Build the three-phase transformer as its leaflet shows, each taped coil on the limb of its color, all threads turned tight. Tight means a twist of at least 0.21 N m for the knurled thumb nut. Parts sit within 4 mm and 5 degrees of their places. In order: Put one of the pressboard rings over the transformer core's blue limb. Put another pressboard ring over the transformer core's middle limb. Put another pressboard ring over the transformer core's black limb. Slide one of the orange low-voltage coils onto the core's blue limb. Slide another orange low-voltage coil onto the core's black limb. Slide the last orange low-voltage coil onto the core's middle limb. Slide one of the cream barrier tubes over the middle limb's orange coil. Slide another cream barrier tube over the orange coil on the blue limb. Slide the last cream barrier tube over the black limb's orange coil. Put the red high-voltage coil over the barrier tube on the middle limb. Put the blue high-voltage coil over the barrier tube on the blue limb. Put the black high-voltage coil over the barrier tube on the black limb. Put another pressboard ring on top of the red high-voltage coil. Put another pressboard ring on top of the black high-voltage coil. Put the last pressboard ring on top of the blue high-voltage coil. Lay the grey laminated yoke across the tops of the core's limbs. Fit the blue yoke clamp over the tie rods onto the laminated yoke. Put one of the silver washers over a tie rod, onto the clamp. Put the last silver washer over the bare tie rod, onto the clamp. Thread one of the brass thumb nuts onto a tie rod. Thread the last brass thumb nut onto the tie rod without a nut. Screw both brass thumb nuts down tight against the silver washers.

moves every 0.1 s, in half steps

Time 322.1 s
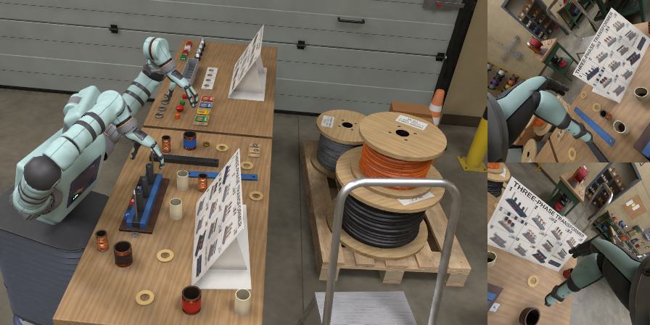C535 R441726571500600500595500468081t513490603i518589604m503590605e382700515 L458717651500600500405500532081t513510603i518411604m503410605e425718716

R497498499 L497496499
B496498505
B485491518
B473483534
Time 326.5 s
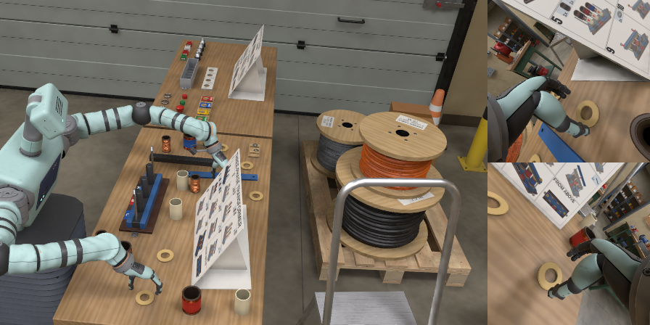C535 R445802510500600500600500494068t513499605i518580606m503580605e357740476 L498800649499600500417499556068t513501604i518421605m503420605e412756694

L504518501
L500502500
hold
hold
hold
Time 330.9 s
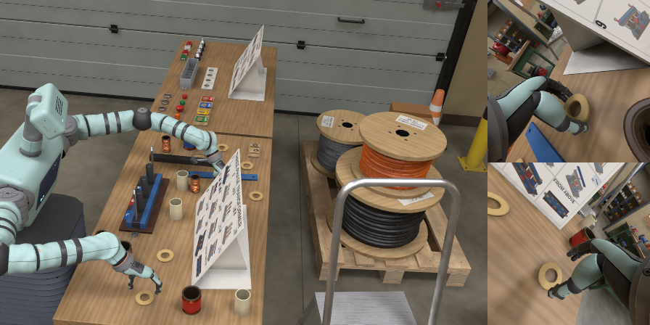C535 R444801510500600500600500494068t513499605i518580606m503580605e357740476 L499808649501600499417501556053t513496605i518431606m503431605e413762694

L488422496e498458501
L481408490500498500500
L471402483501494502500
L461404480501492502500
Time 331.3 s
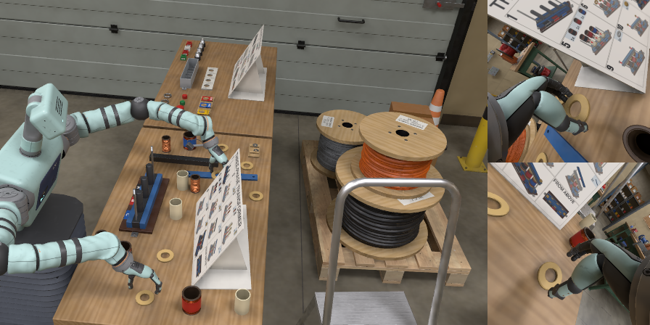C535 R444801510500600500600500494068t513499605i518580606m503580605e357740476 L494788646501600499415501553053t513496605i518431606m503431605e411751696

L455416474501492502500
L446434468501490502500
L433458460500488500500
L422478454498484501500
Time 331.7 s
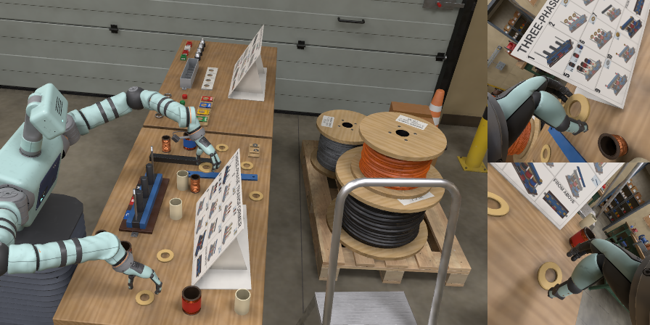C535 R444801510500600500600500494068t513499605i518580606m503580605e357740476 L481777637501600500411501545053t513496605i518431606m503431605e407741699

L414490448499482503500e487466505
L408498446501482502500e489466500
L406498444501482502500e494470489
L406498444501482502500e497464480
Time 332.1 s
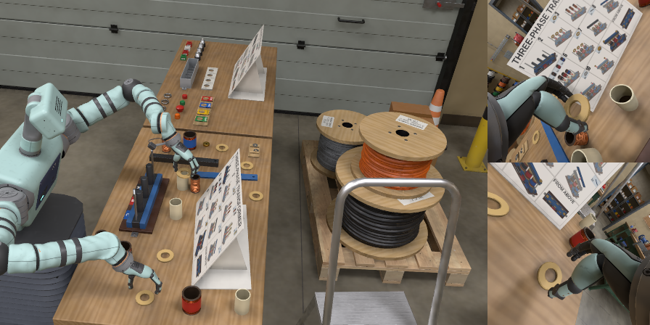C535 R444801510500600500600500494068t513499605i518580606m503580605e357740476 L461776625501600500405501532053t513496605i518431606m503431605e404733700

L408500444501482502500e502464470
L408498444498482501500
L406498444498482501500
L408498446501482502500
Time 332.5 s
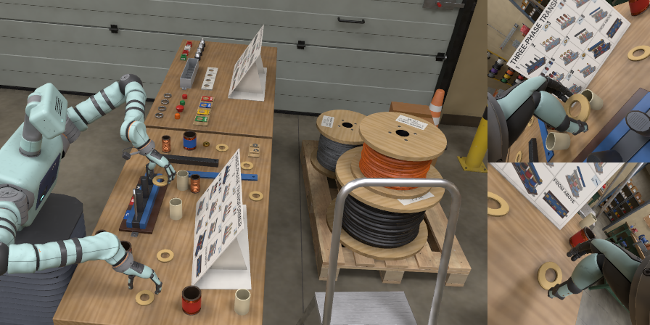C535 R444801510500600500600500494068t513499605i518580606m503580605e357740476 L444776614501600499402501520053t513496605i518431606m503431605e404724692

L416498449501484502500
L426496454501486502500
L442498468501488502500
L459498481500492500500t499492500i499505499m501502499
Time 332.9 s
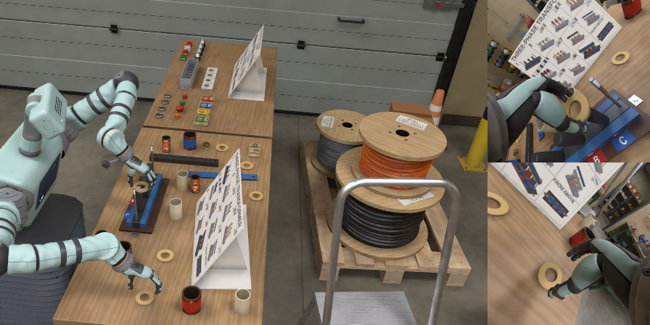C535 R444801510500600500600500494068t513499605i518580606m503580605e357740476 L428776604501600500400501508053t513496605i518431606m503431605e403715679

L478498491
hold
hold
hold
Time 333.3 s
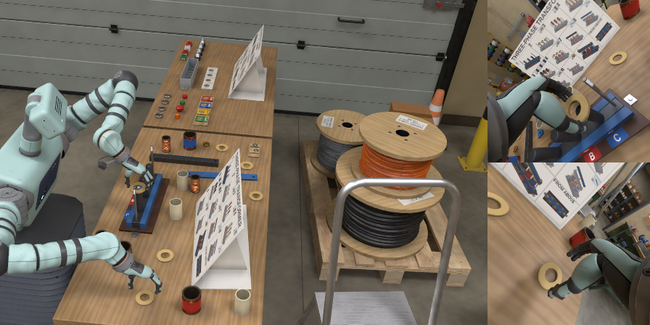C535 R444801510500600500600500494068t513499605i518580606m503580605e358740476 L425776602501600500400501507052t512496605i518431605m504431605e403713677

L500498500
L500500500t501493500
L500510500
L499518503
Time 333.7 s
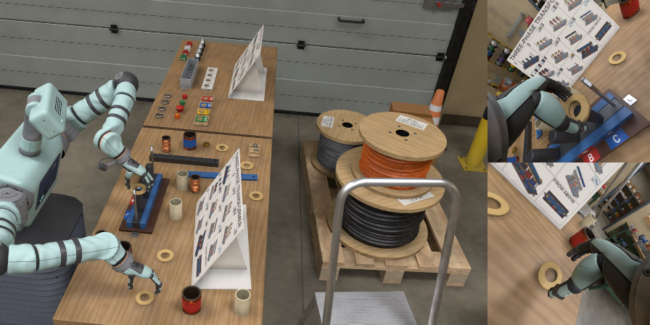C535 R444801510500600500600500494068t513499605i518580606m503580605e357740476 L426778602501600500400501507053t512496605i518431605m504431605e404714676

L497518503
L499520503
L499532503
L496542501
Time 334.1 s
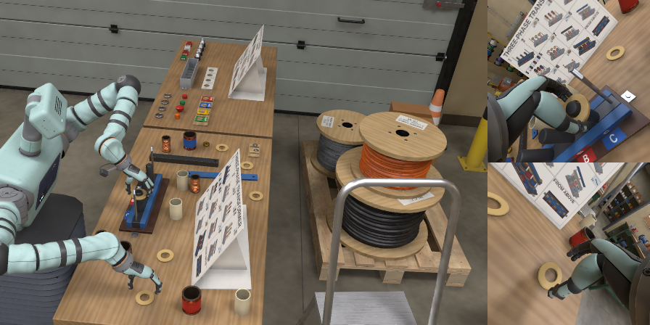C535 R444801510500600500600500494068t513499605i518580606m503580605e357740476 L426785602501600500400501507053t513496605i518431605m504431605e406717675

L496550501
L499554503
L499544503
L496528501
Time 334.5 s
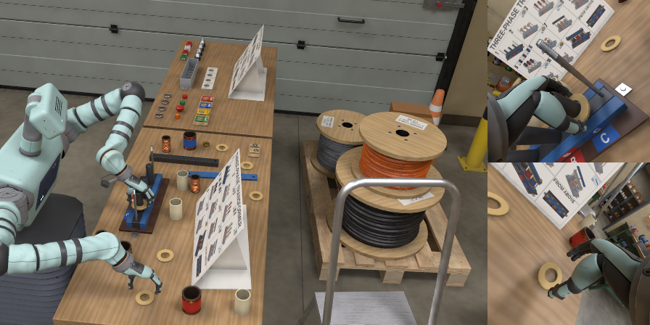C535 R444801510500600500600500494068t513499605i518580606m503580605e357740476 L426795602501600500400501507053t513496605i518431605m504431605e410723673

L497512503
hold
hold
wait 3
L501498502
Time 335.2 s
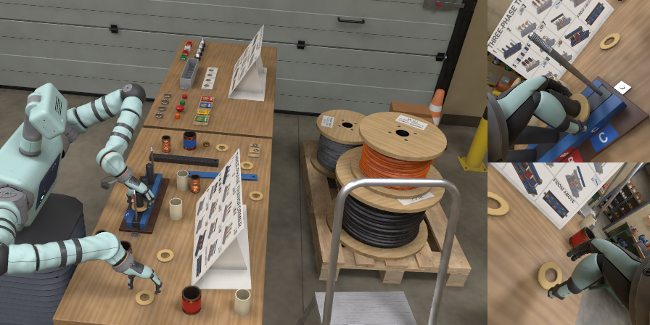C535 R444801510500600500600500494068t513499605i518580606m503580605e357740476 L426797602501600500400501507053t513496605i518431605m504431605e410724672

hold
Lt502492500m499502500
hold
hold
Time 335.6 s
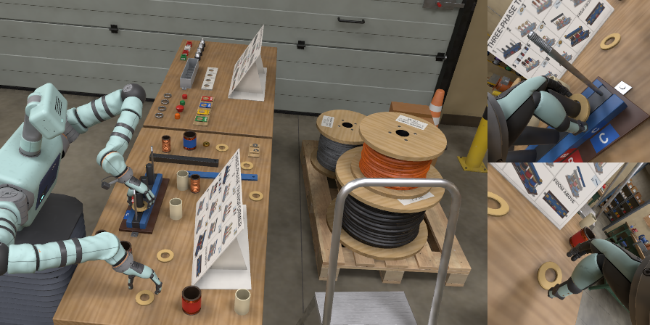C535 R444801510500600500600500494068t513499605i518580606m503580605e357740476 L426797602501600500400501507052t514496605i517431605m503432605e410724673

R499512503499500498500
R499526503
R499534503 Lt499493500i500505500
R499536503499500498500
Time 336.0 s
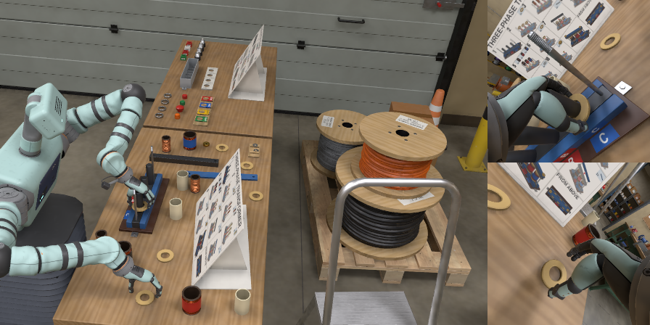C535 R444807510500600500600500494068t513499605i518580606m503580605e359741476 L426797602501600500400501507052t514496604i517431605m503432605e410724673

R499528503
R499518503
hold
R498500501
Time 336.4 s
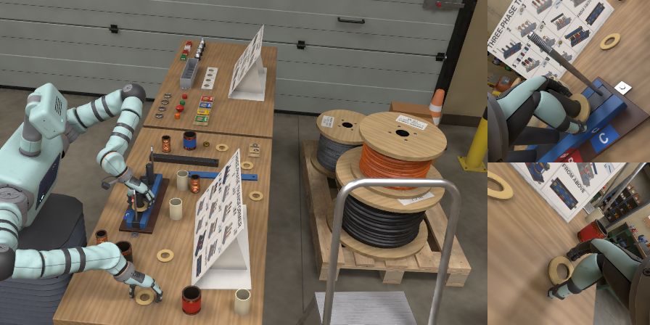C535 R445812510501600500600499494068t513499605i518580606m504579605e360743476 L426797602501600500400501507053t513496604i518431605m503432605e410724673

hold
hold
Rt500505500i500496500m500494500 Lt500496500i500502500m500501500
Rt500510500i500490500m500489500 Lt501500500i500501500m500501500
Rt500512500i500490500m500488500 L498496501t500501500i500499500m500499500
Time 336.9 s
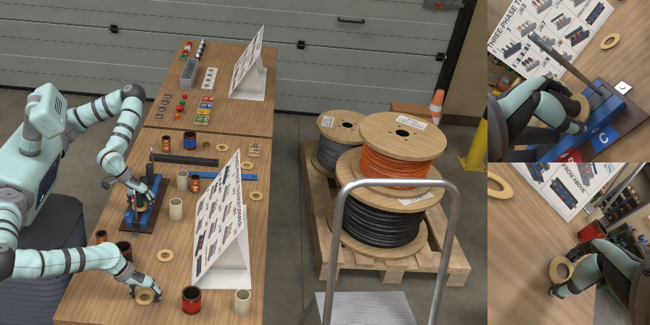C535 R445812510501600500600499493058t513502605i518573606m504573605e360743476 L426797602501600500400501507054t513497604i518431605m503431605e410724672

Rt500512500i500490500m500495500 Lt500502500i500498500m500498500
R499500503t500506500i500496499m500495500 Lt500502500i500497500m500497500
Rt500503500i500499500m500499500 Lt500503500i500497500m500497500
Rt500507500i500498500m500498500 Lt500504500i500493500m500492500
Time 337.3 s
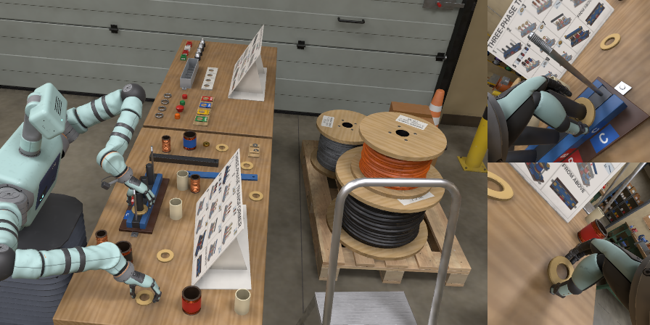C535 R445812510501600500600499493054t512504604i518571605m504569605e360743476 L426797602501600500400501507060t513500604i518427605m503428605e410724672

Rt501507500 Lt500501500
Rt501508500i500496500m500497500 Lt500499500m501495500
Rt501508500
L499486503i500499500
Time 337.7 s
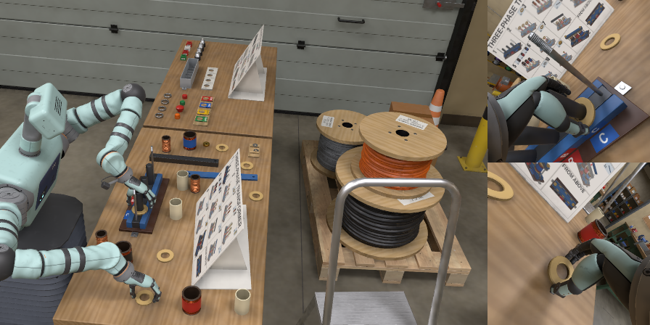C535 R445812510501600500600499493053t513504604i518570606m504569605e360743476 L426797602501600500400501507066t513500604i518422605m504422605e410724672

L499464503
L501442504
L507428508
L514430516
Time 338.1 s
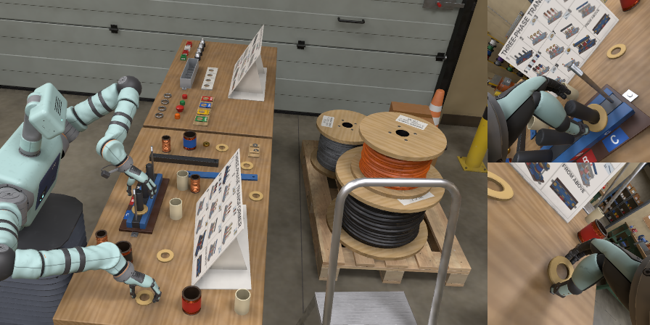C535 R445812510501600500600499494053t513505604i518570606m504569605e360743476 L427784603501600500400501507066t513500604i518421605m504422605e406718676

L524446525
R499488504 L539464537
R499466509500498500500 L556482550
R497446522500494500500 L564494560
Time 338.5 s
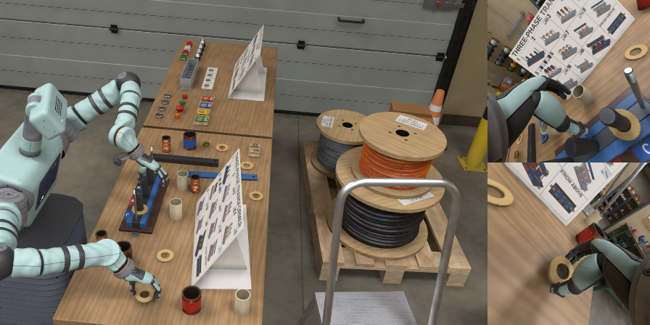C535 R445807512501600500600499495053t513505604i518570606m504569605e360742476 L438778612500600500400500507066t513500604i518421605m504422605e403719686

R493436541500492500500 L568498567500500500500
R491436558500488500500 L572500570
R491440571500482500500 L574502569
R492442577501480502500 L574504569
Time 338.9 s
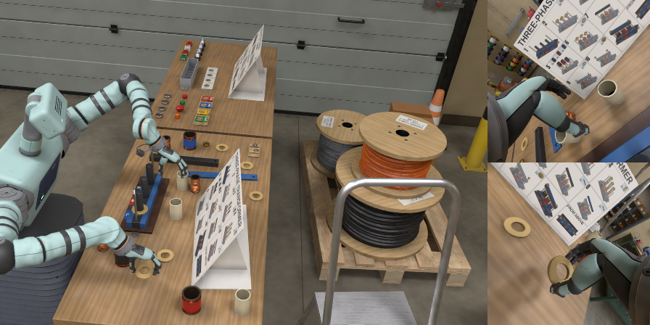C535 R443796523501600500600499504053t513505604i518570606m504569605e361739477 L452778626500600500400500508066t513500604i518421605m504422605e402726698

R491442582501480502500e533478520 L573502567
R489440582501480502500 L573502567
R491440582500480500500 L573502567
R491442582500480500500 L571500568
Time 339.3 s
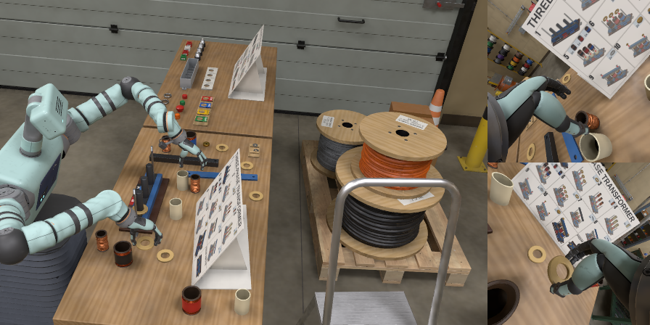C535 R441781543501600500598499521053t513505604i518570606m504569605e367734482 L471780643499600500400499507066t513500604i518421605m504422605e401733704

R491442582500480500500 L571500568
R490442580500480500500 L573502567
R490442580503480501500 L574502565
R491446575503482501500 L574500565
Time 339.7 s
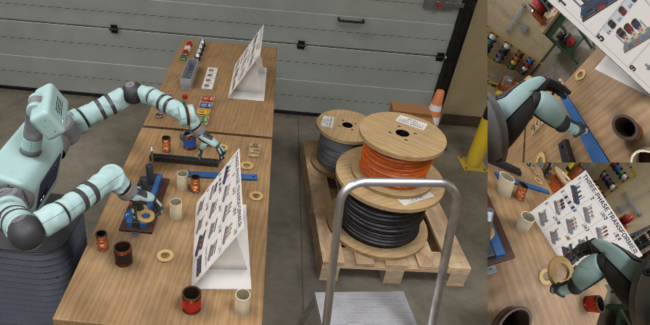C535 R440771559500600500594500534053t513505604i518570606m504569605e376728489 L486780656499600500400499507066t513500604i518421605m504422605e403738704

R491452565500484500500 L572500566
R491460552500486500500e524478532 L566500559
R493470539502490499500e514482522 L559500553
R495480523502494499500 L548498540
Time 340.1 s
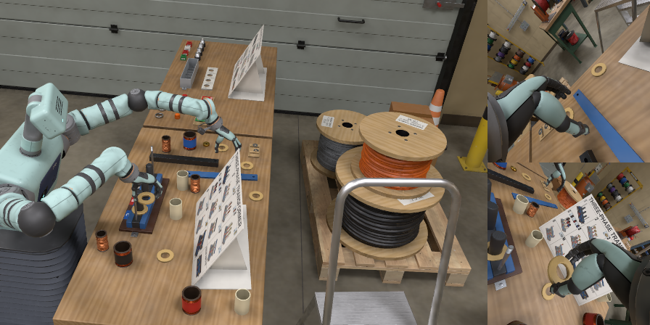C535 R438762571500600500590500544053t513505604i518570606m504569605e380723496 L501781671499600500400499507066t513500604i518421605m504422605e408743698

R496492508 L535500528
R498496501 L521498516
L506496504
hold
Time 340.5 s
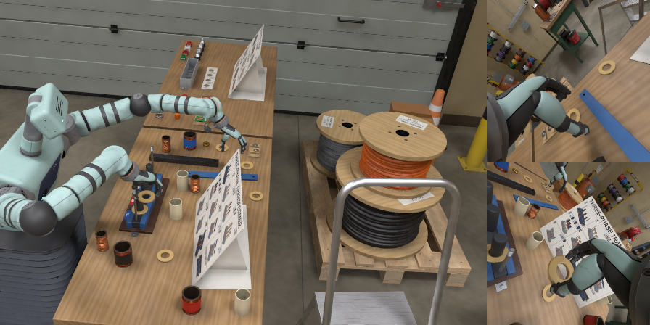C535 R438761572500600500590500545053t513505604i518570606m504569605e381723497 L507782676500600500400500507066t513500604i518421605m504422605e411746694

hold
hold
hold
L497498497
R497498497 L494498496
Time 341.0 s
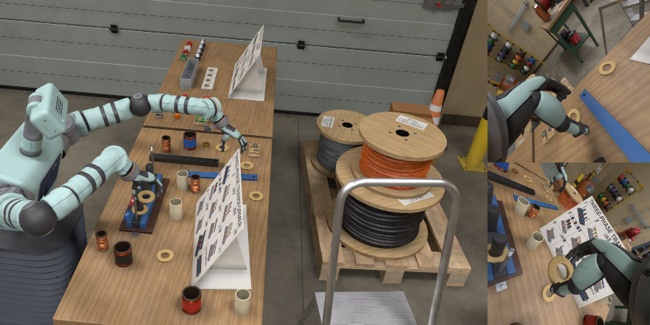C535 R438761572500600500590500544053t513505604i518570606m504569605e381723497 L507782675500600500400500507066t513500604i518421605m504422605e411745694

R497498497 L494496496
R497498499
hold
hold
hold
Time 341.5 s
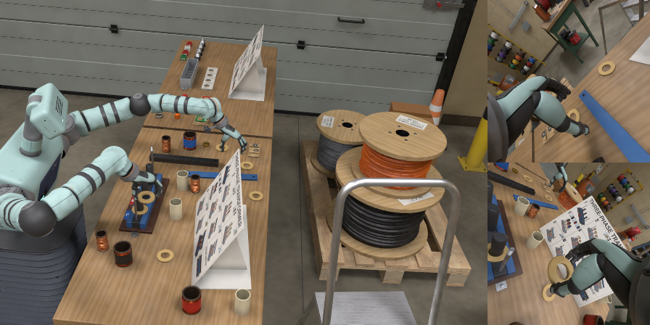C535 R438762572500600500590500544053t513505604i518570606m504569605e381723496 L507782675500600500400500507066t513500604i518421605m504422605e411745694

B498505500
B495517500
B491530500
B487541500
